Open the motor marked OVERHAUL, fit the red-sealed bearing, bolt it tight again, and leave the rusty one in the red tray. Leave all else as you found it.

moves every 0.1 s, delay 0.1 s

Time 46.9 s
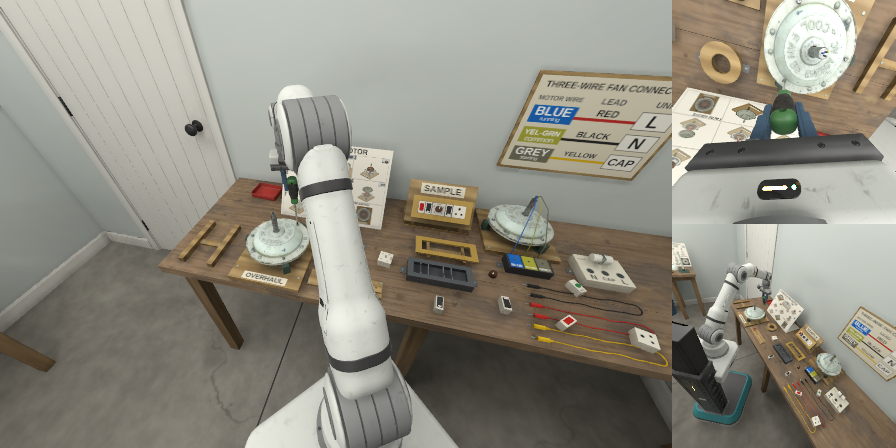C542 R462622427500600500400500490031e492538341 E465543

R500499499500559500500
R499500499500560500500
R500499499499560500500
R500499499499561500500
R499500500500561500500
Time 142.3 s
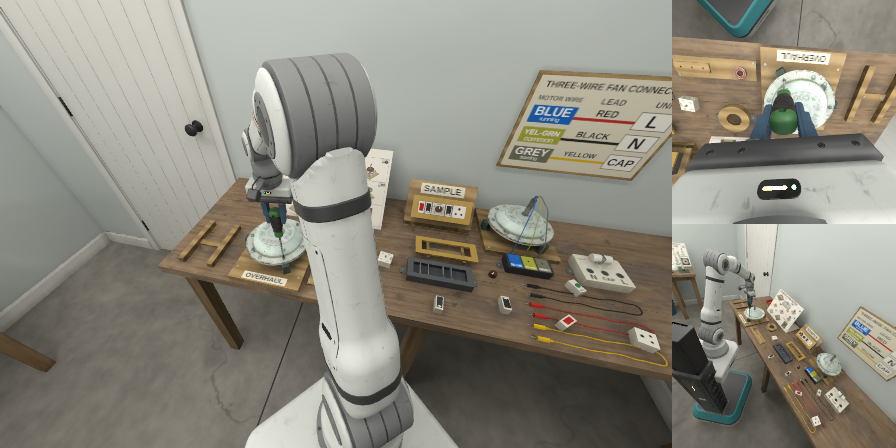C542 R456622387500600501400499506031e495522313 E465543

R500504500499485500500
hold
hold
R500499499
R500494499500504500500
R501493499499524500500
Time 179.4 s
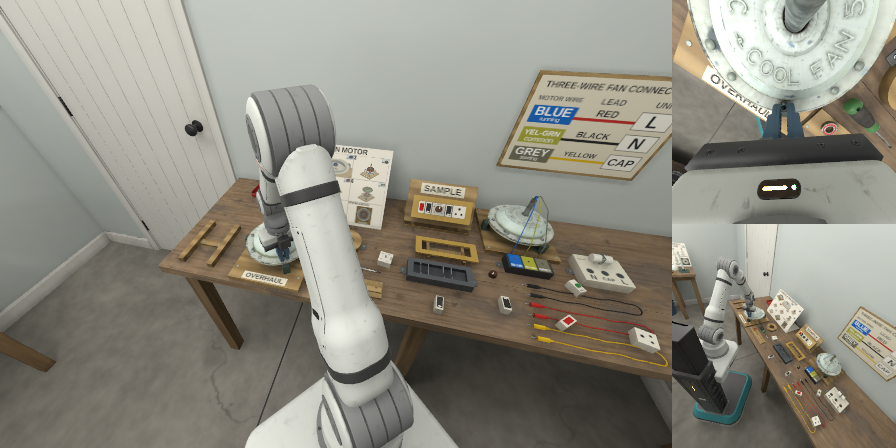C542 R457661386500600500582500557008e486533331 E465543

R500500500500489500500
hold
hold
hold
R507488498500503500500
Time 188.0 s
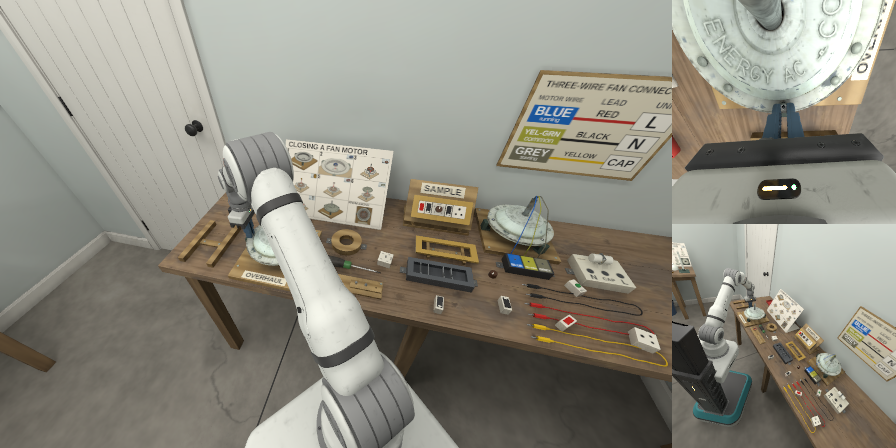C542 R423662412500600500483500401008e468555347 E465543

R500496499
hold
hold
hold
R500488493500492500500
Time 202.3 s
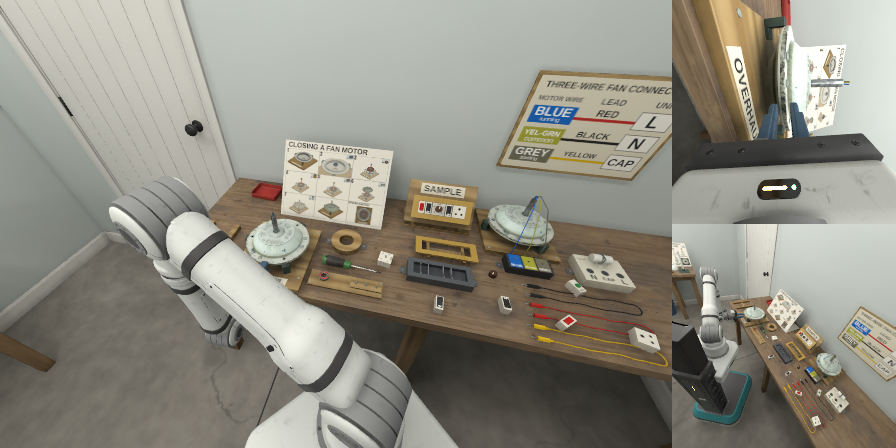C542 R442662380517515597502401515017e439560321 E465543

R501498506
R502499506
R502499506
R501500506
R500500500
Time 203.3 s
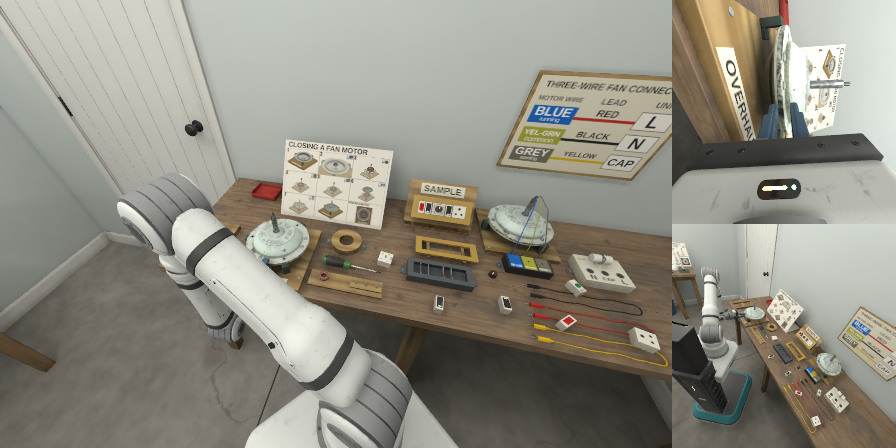C542 R443662383517515597503401514017e440560323 E465543

R501499500500500499500
R501498500
R501497500
R500496500
R500494501500500500500
R501494502
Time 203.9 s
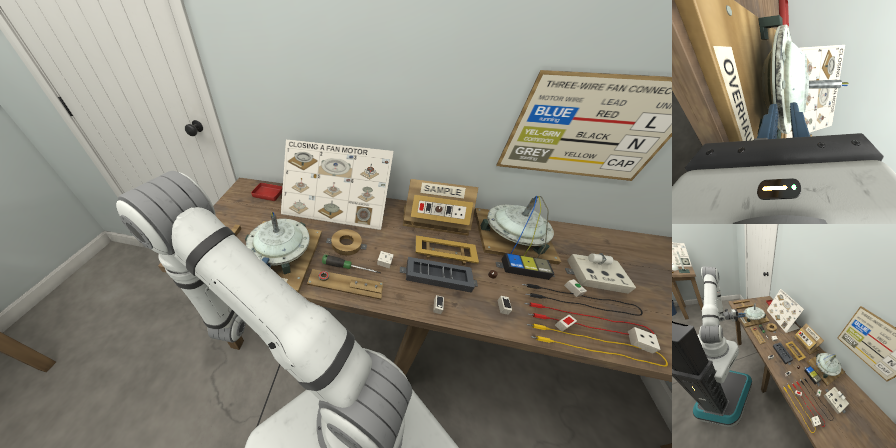C542 R443661383517515597502401515017e440559323 E465543

R501495502
R500495502
R500494502
R500494503
R501496504501500500500
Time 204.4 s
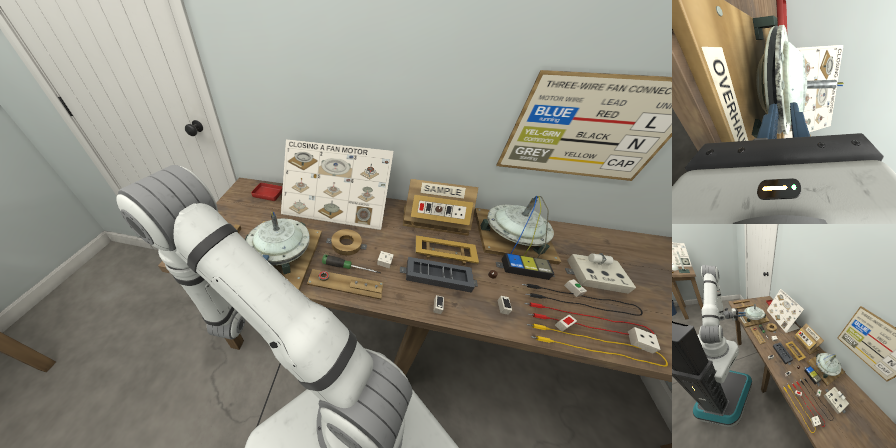C542 R443658384517515597502401515017e442557322 E465543

R501497505502500500500
R501497507502500499500
R501498507503500499500
R502500506
R502501505502500500500
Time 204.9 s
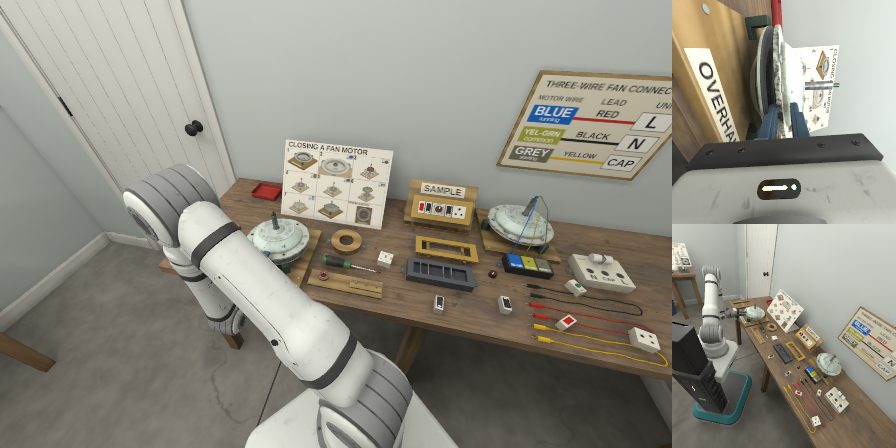C542 R443657387517512598502401512017e443557324 E465543

R501500504
hold
hold
R500499500501500500483
hold
hold
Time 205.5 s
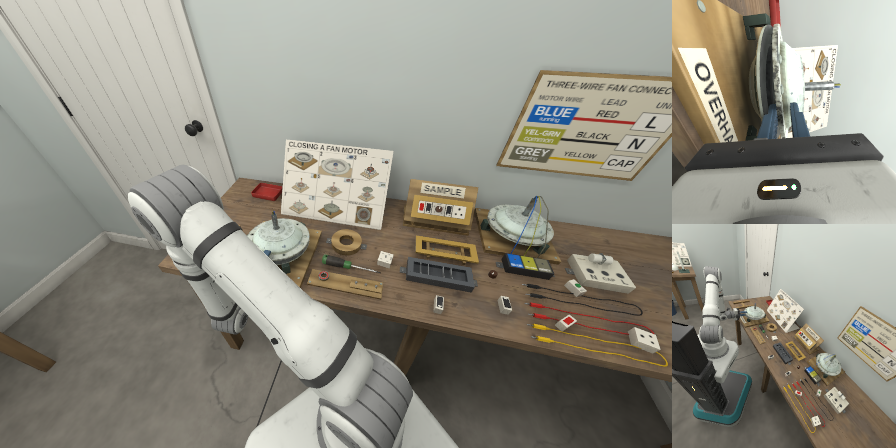C542 R444657388518511598502401510017e443558325 E465543

hold
hold
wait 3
R500499500502500499500
R500499500505500498500
R500499500505500499500
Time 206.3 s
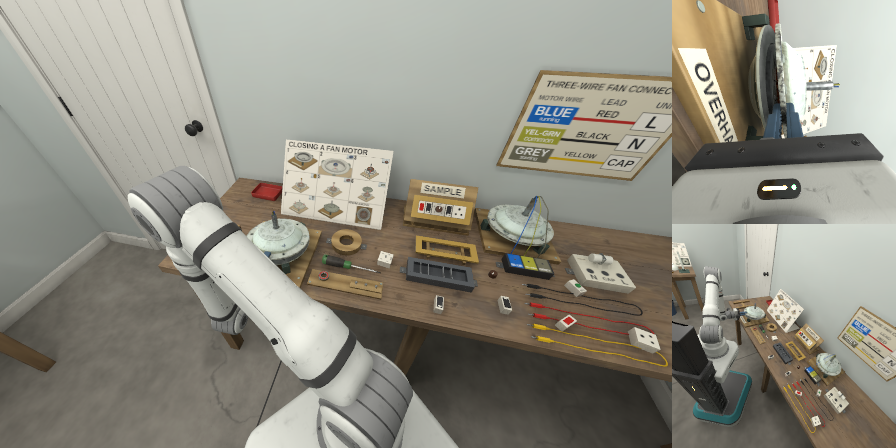C542 R444657388518509598502400509006e442559325 E465543

hold
hold
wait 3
R501497501
hold
hold
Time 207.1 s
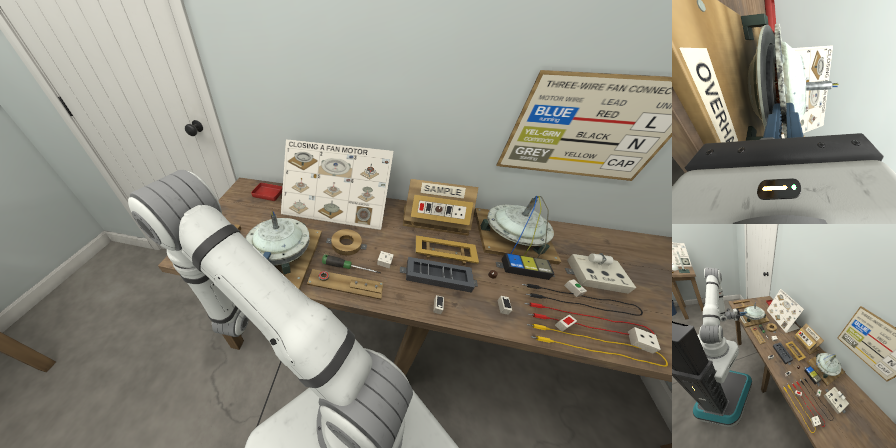C542 R444657388518507598501400507006e441561326 E465543

hold
R500496500504500499500
R500493500506500499500
R500486500506500499500
R500478500
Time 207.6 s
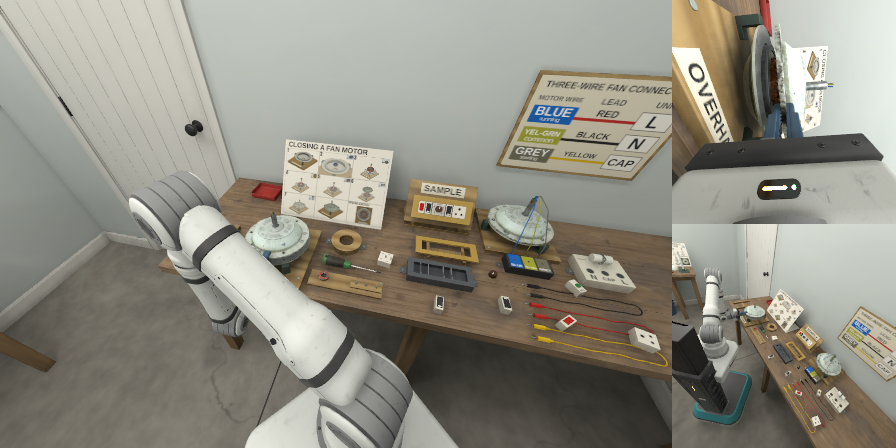C542 R444656388518503598500400503006e441561326 E465543

R501467500
R500461500
R500457500
R500457500
R501462500
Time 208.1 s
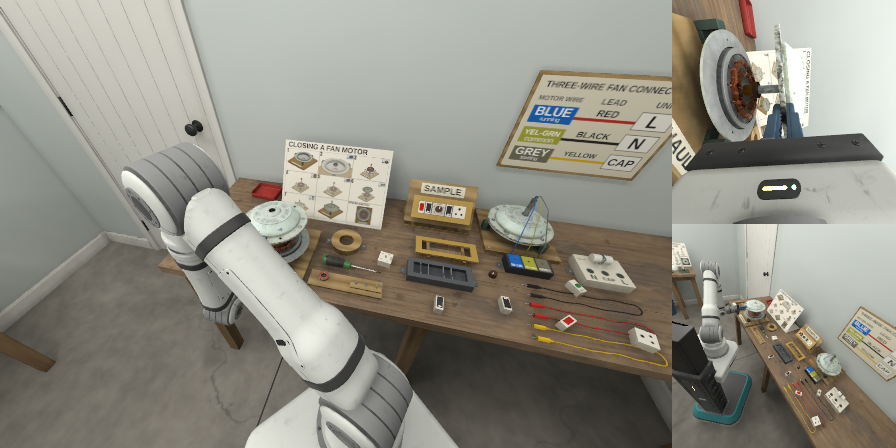C542 R444637388518502598500400502006e450547320 E465543

R500470500
R500483500
hold
hold
hold
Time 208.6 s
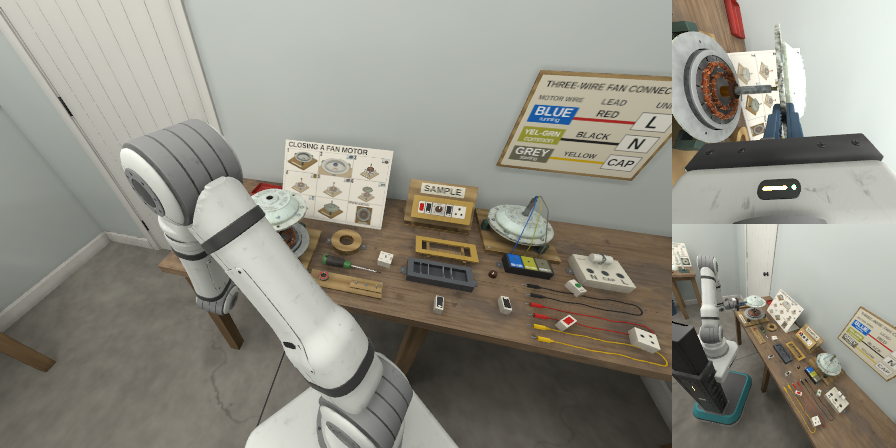C542 R444628388518502598500400502006e458538315 E465543

hold
hold
R500499499503500499500
hold
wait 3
R484498502
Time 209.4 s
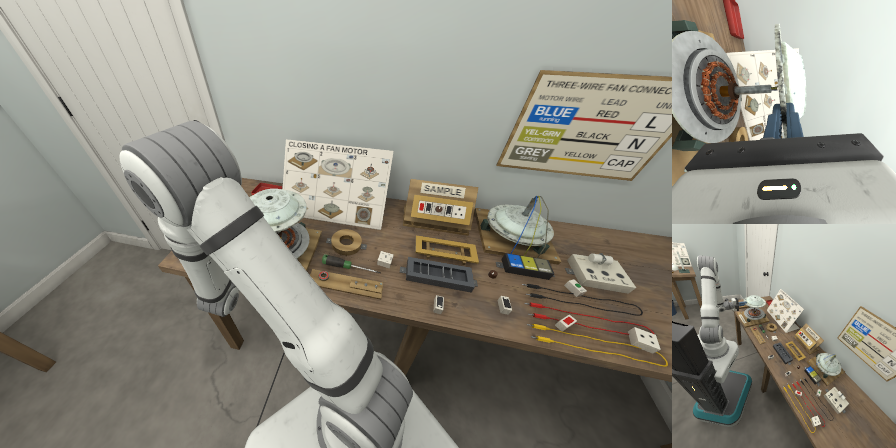C542 R444628388518500598499400500006e457539315 E465543

R466498504502499500500
R448498506
R440498507
R435499508
R434502508503499500500
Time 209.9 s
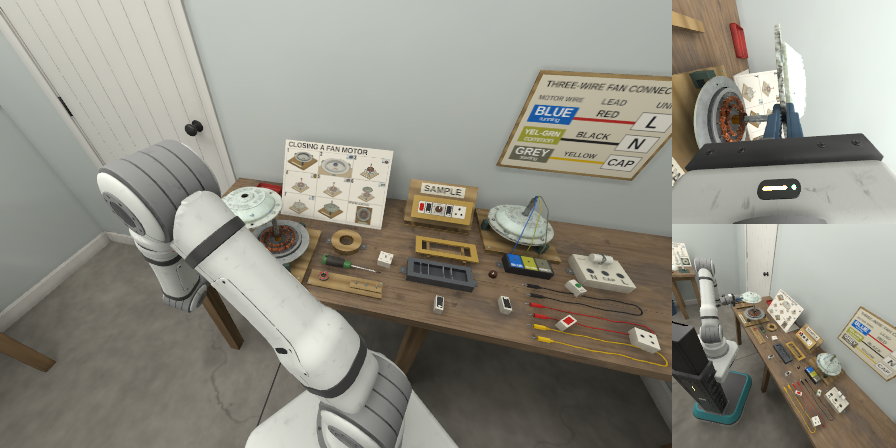C542 R421628390518500598500400500006e450543313 E465543

R437512508
R442523507
R447532507
R452537506
R463542505
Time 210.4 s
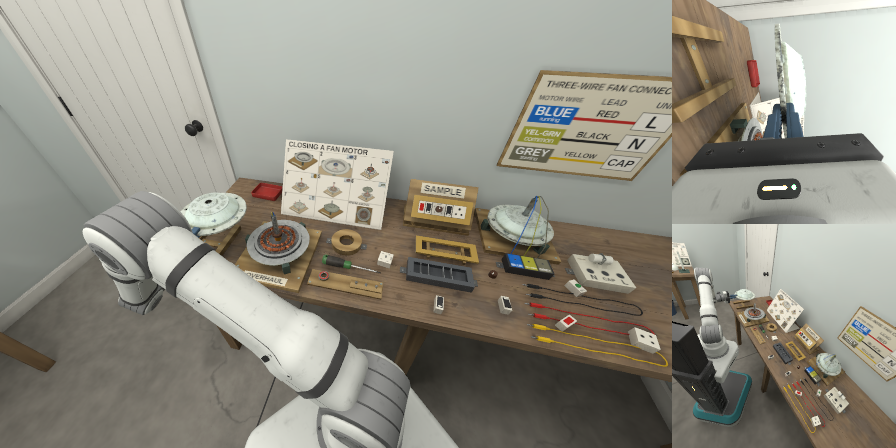C542 R390639393518499598500400499006e434562314 E465543

R473545503
R484546502
R490544501
R495538501
R497529500501499500500
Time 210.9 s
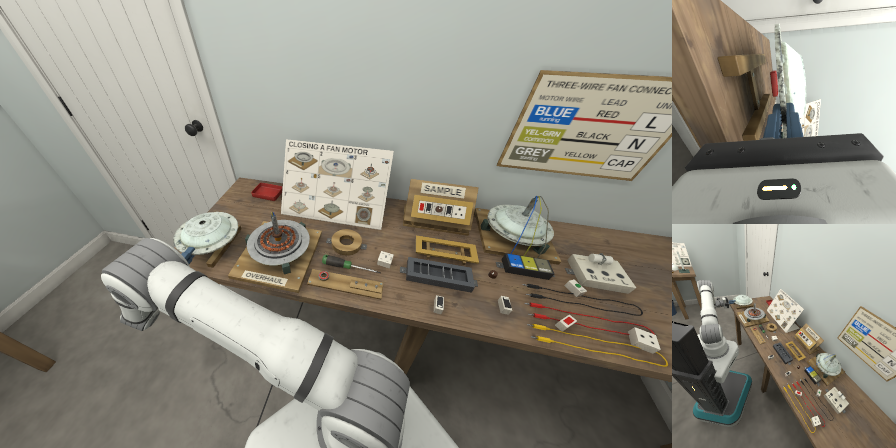C542 R379663394518499598500400499006e423587316 E465543

R499515500
hold
R501498500502500500500
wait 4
R500497500
hold
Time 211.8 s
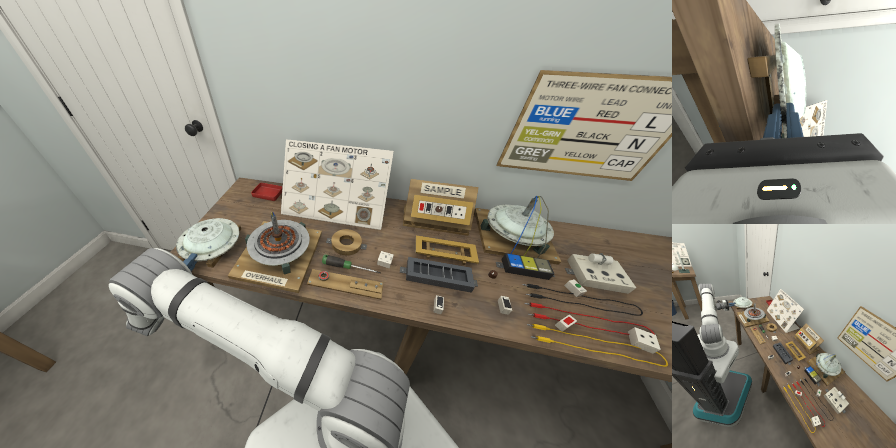C542 R378669394517500599500400500006e421594317 E465543

hold
hold
R500500499
R500502499
R500504500
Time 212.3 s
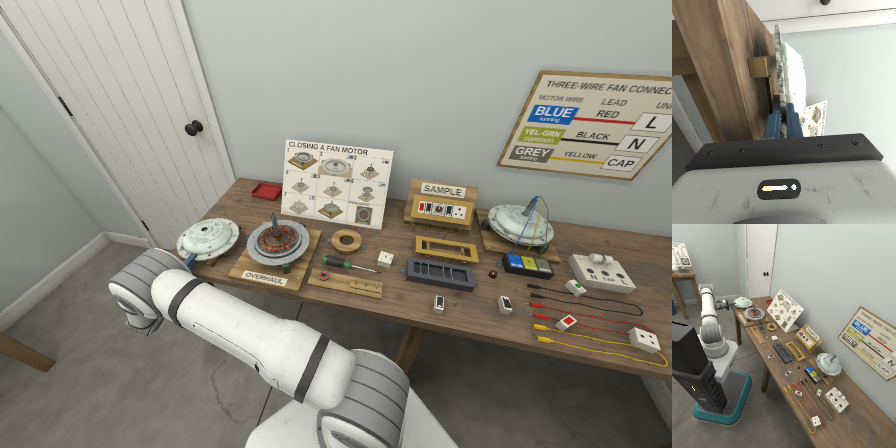C542 R378669394517500599500400500006e421594317 E465543

R501504500
R501504500
R500504499
R500505500
R500506500
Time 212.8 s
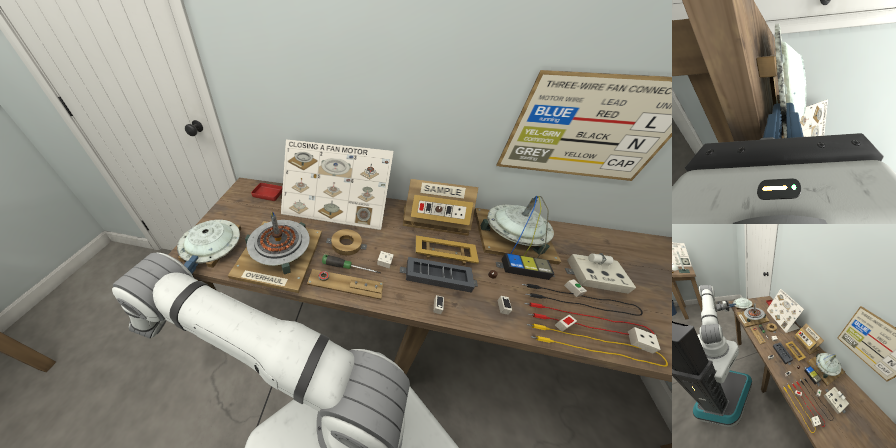C542 R378672394517498599501400498006e421598317 E465543

R500499500501500499500
hold
hold
hold
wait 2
R501499499497500499510
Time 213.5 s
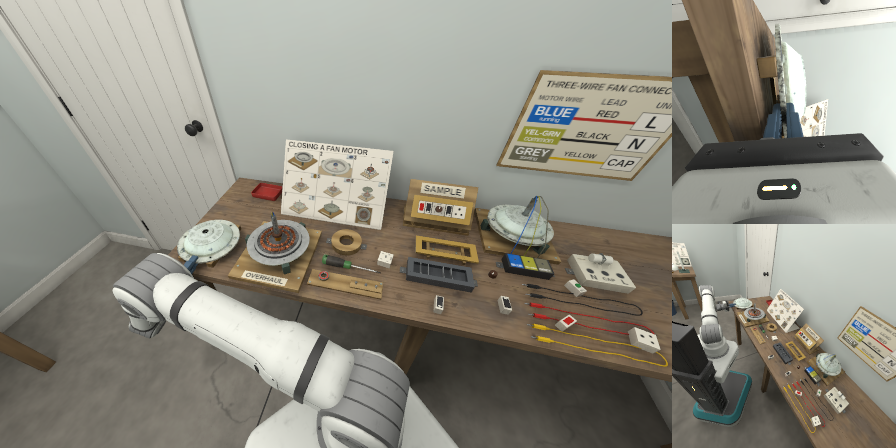C542 R378672394517498599501400498006e421598317 E465543

R502498499496500498512
R502498499
R500497500
hold
hold
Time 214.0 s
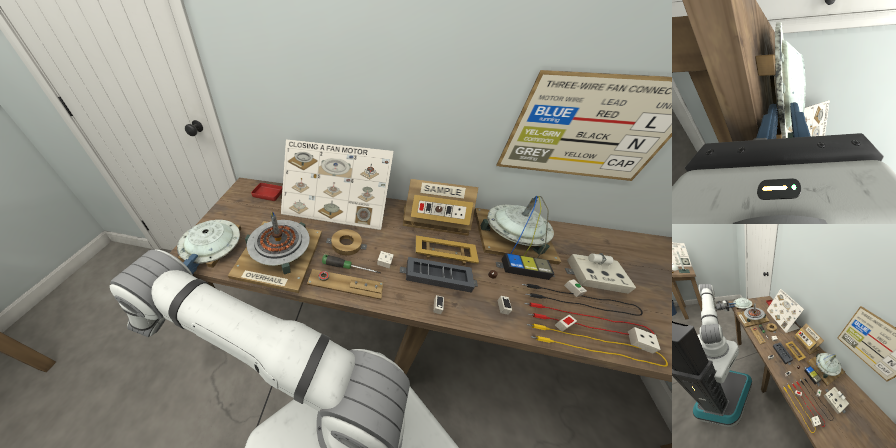C542 R378671394517501599499400502018e421595317 E465543

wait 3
R500500500
hold
hold
R500500500
hold
hold
R497498486
R496494473497501501500
R499477472489503504500
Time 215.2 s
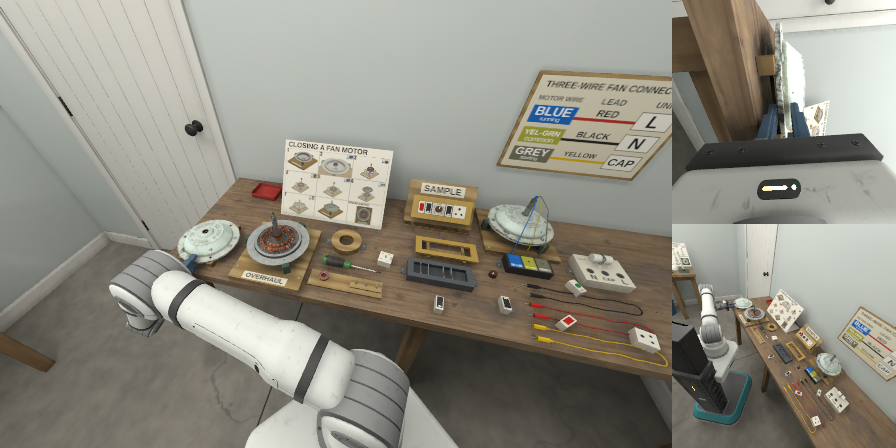C542 R378671392517501599499400502018e420595315 E465543

R509462483480506507507
R531464497479515511500
R552476506482525514514
R561486508484531517500
R562488502484534518507
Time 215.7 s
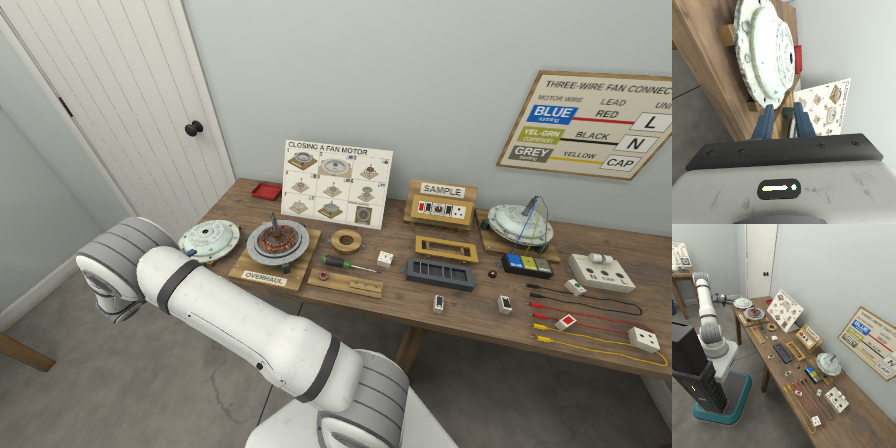C542 R389657386534532588517405528032e429569313 E465543

R557489494484535519500
R550489488485535520507
R541488483486534521500
R535487481486534522504
R532488483487534522500
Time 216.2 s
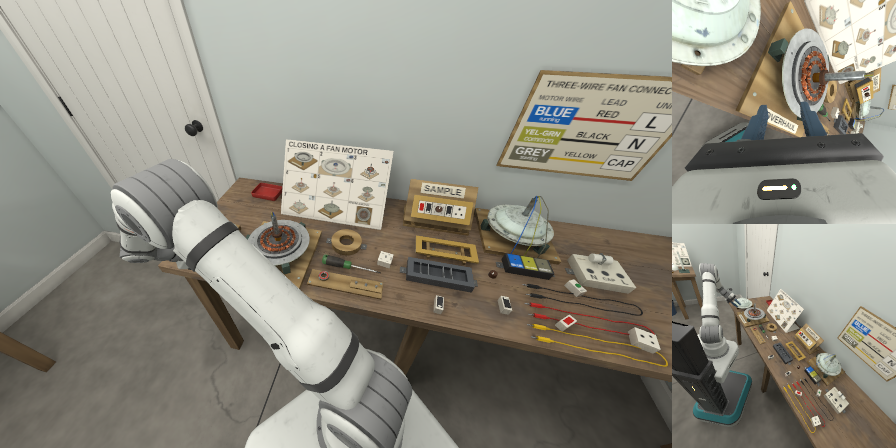C542 R417651383557569545565429527046e446551320 E465543

R533490487488535522500
R538494492488535521500
R542496498490536521500
R542497502492536520500
R540496504494537519500
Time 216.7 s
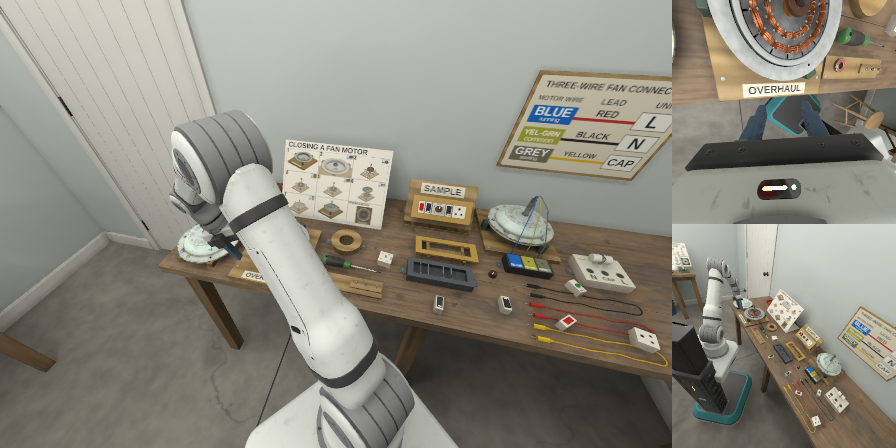C542 R434647377540592500591460493050e468538326 E465543

R538494507496537518500
R537491509498537518500
R536489511500538517500
R533488513501538516500
R526490517501538515500
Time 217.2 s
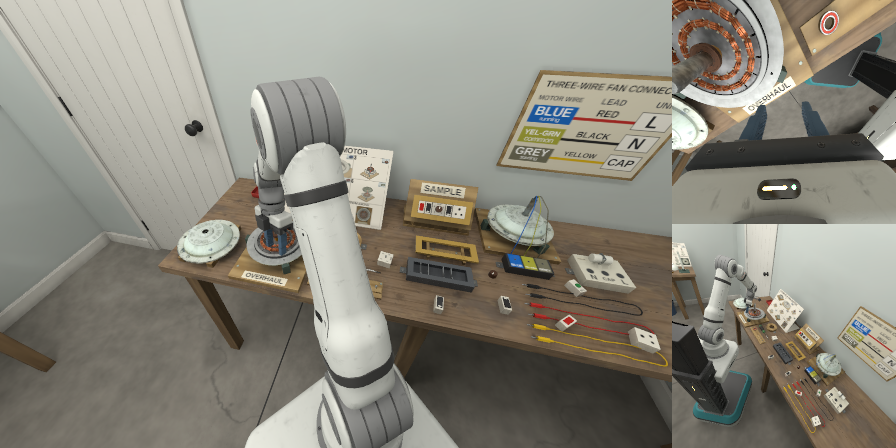C542 R456644382493597479571490431050e491529328 E465543

R517492521502538515500
R503496526502538515500
R492500530502538515500
R483504534501537514500
R480506535501535512500
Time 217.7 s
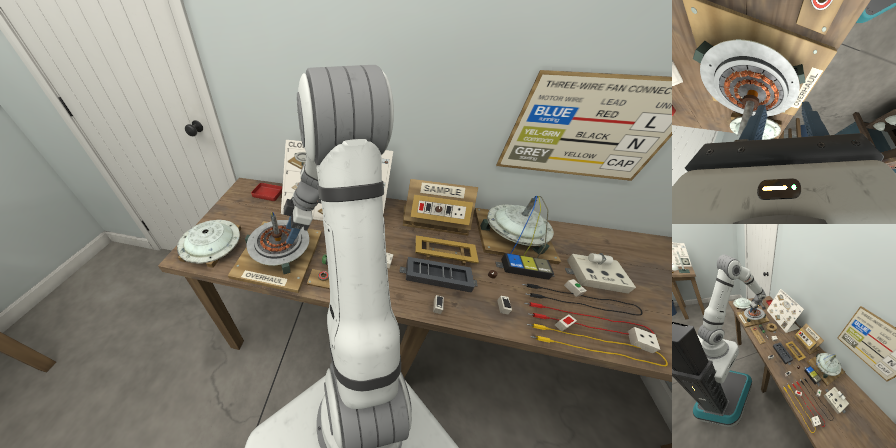C542 R462640392459591496517504401050e502526326 E465543

R484506529500528509500
R490505519500520506500
R495502510500510504500
hold
hold
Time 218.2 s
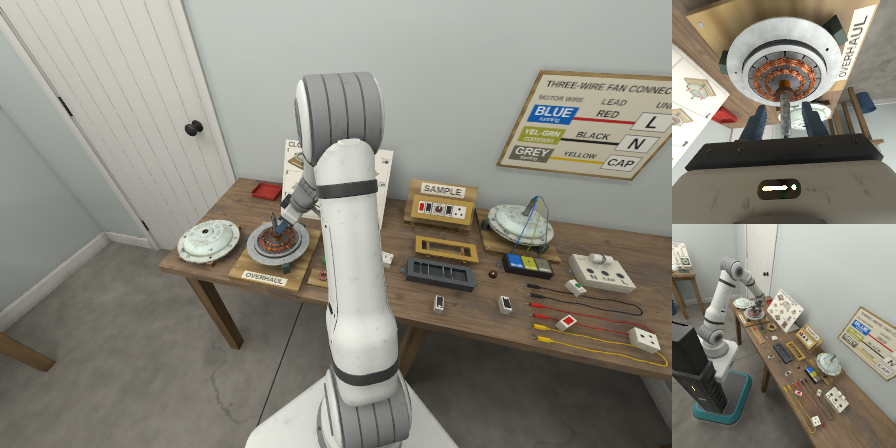C542 R454643406448583521465501406050e501529330 E465543

hold
hold
hold
R494507501
R487515503499500500500
R482522505
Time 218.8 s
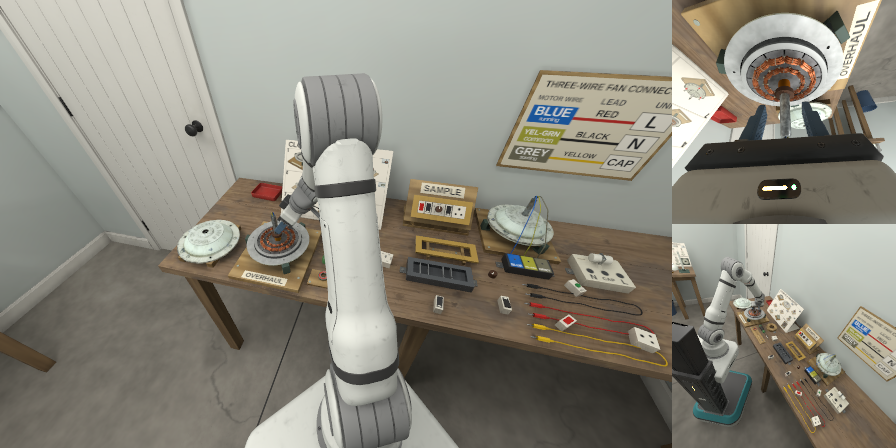C542 R452645407447582520465501406050e500529331 E465543

R481523506
R485520504
R491514504
R496507502
hold
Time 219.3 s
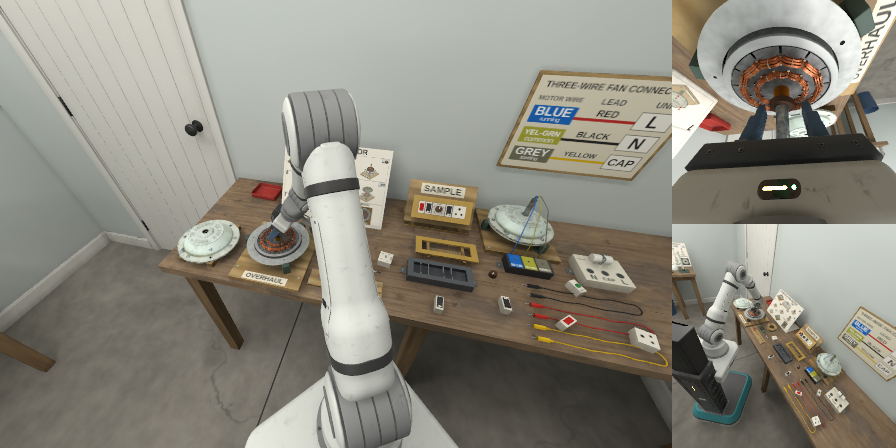C542 R445655409447583520465501406050e495536339 E465543

hold
R500499500500501500460
R500500500500501500460
R500500500500500500460
R500500500500500500460
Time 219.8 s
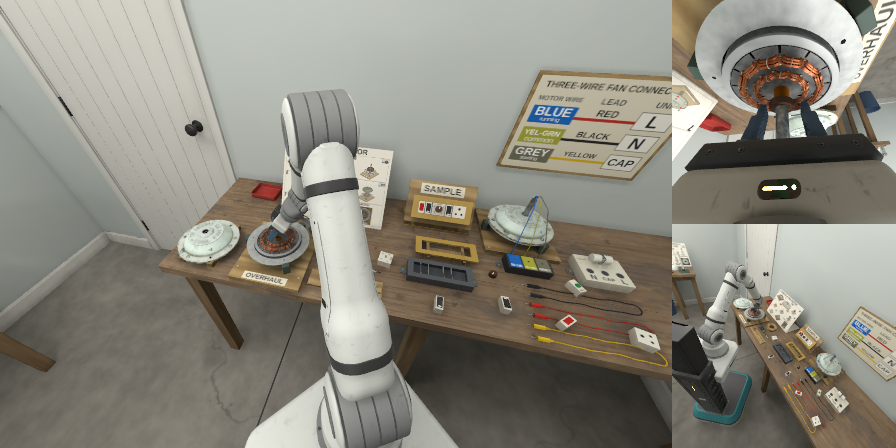C542 R445655409447583520465501406042e494536339 E465543

R500499500500500500462
R500500499
hold
hold
R500488499
R500475499
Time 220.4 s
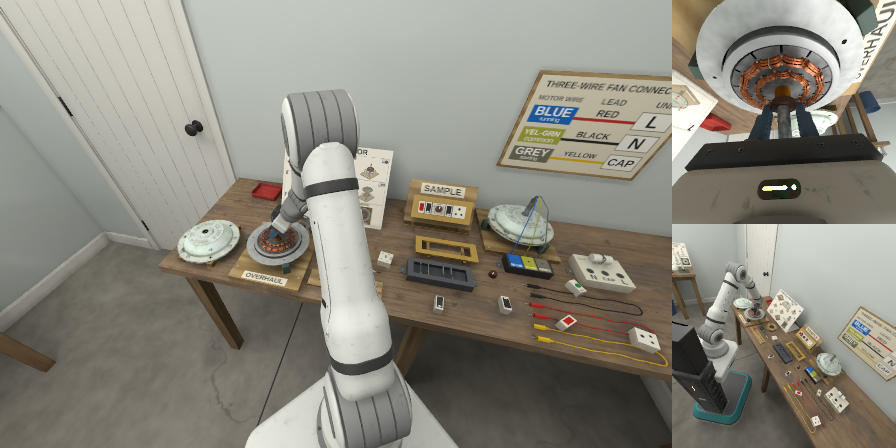C542 R445655409447583521465501406033e494536339 E465543

R500464500
R499462500
R499461500
R500462500
R500469500
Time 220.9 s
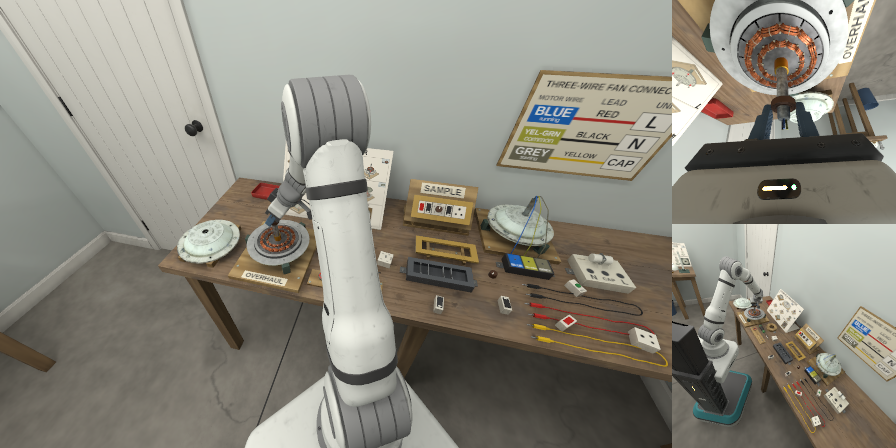C542 R445640409448583520465501406033e497529329 E465543

R500478500
R499488501
R500495501
hold
hold
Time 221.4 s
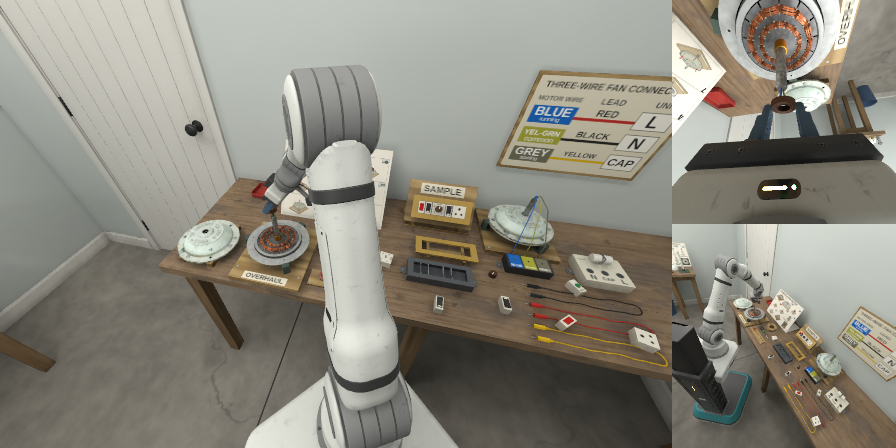C542 R445628409448583520465501406033e499526325 E465543

R500500499
B506500502
B517500504
B527500508
B535501512
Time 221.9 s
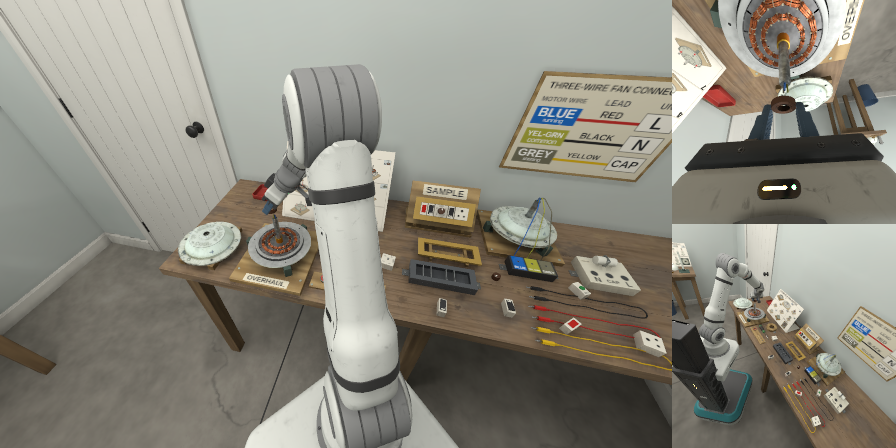C542 R445628409448583520465501406033e499526323 E465543

B540501516
B540501516
B537501515
B530502512
B519502507
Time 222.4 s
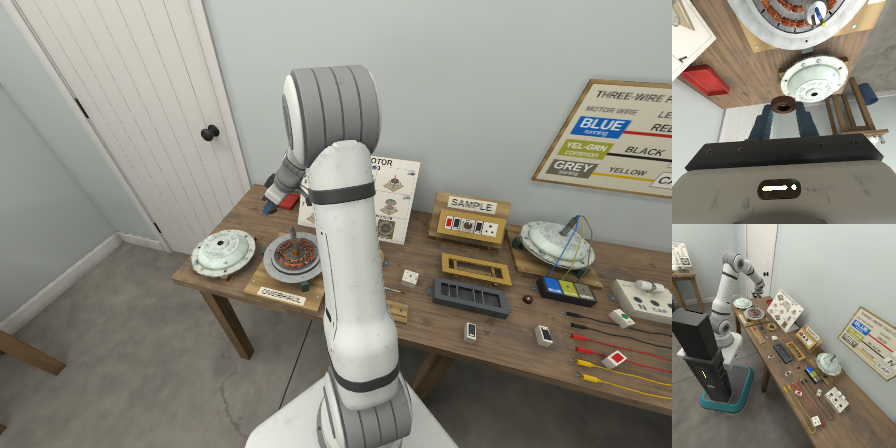C542 R445628409448583520465501406033e500526323 E465543

R501499499500500501500
hold
hold
hold
hold
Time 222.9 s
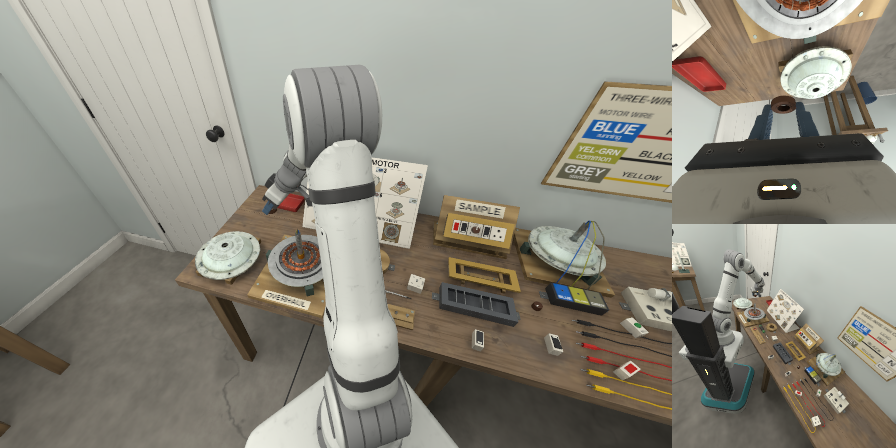C542 R445628409447583520465500406033e499526324 E465543

hold
R500502500505491496500 B500500500
R501505501510482492500
R501508502514474488500
R502508503517469486500
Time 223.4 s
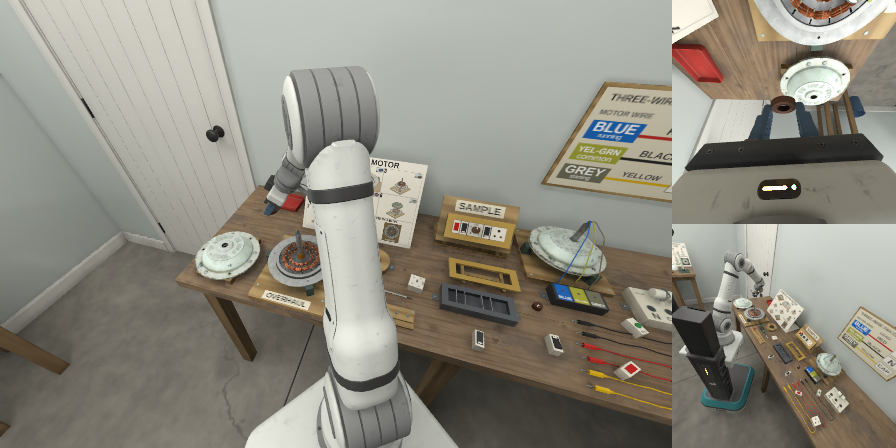C542 R445629409450584519482512402033e498526325 E465543

R501508504518466485500
R501508504518465485500
R502509505517464485500
R502508505517464485500
R501507506516463485500
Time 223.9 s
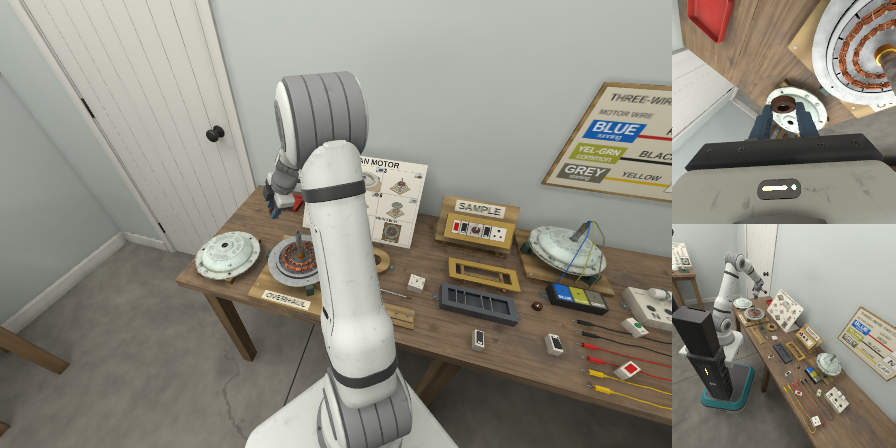C542 R446634412461590520548538421033e496528328 E465543

R501506506516463485500
R501506506515463484500
R501505507515463484500
R500505507514463485500
R500505507513463485500
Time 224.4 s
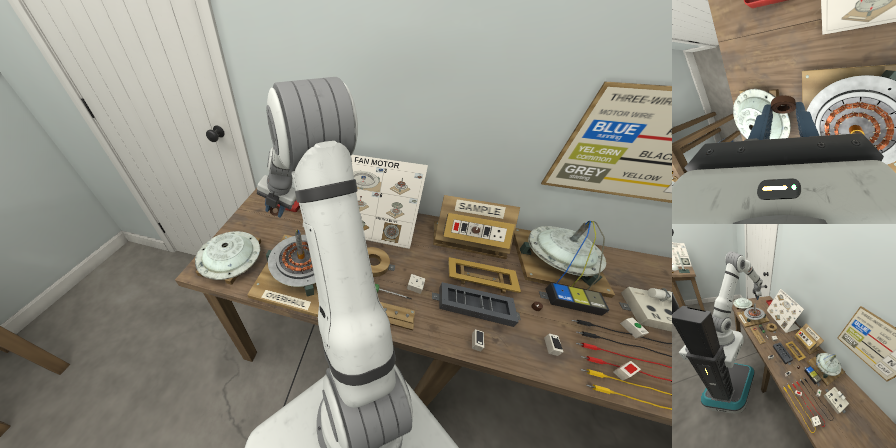C542 R446638415471593523593533484033e493530330 E465543

R500504508513463484500
R499503509513463484500
R498503509512463484500
R498503509511462483500
R497503509510462482500
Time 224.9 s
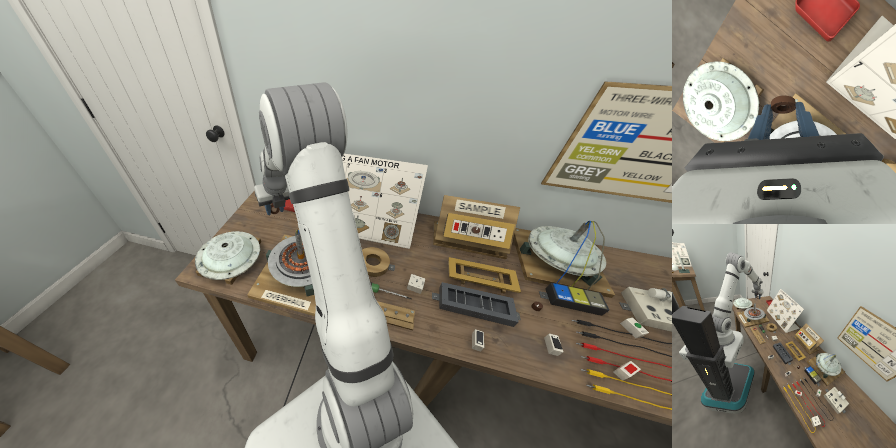C542 R446640420480594528585502553033e490532332 E465543

R496502509509463482500
R494501509508463481500
R494500510507462481500
R494501510506463480500
R494501511507463481500
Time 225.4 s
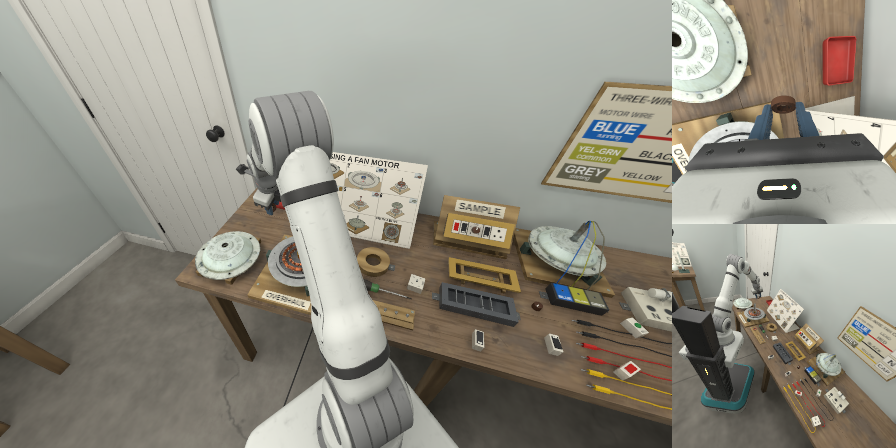C542 R443641425491594533526471592033e485536335 E465543

R493501512507463481500
R494501513507463480500
R494502514507463480500
R494503515507463481500
R494503517507463481500
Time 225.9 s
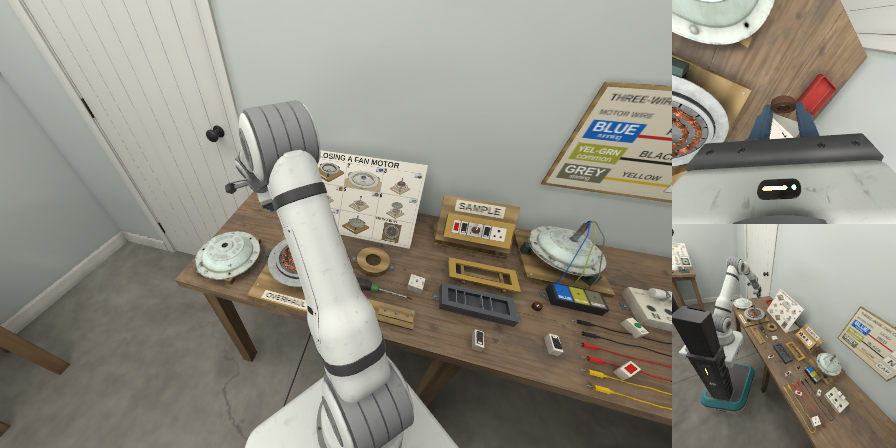C542 R440642432499591542451463579033e480539338 E465543

R494504518507463480500
R495505520507462480500
R495507524507463480500
R498511532507464480500
R499516540506466481500
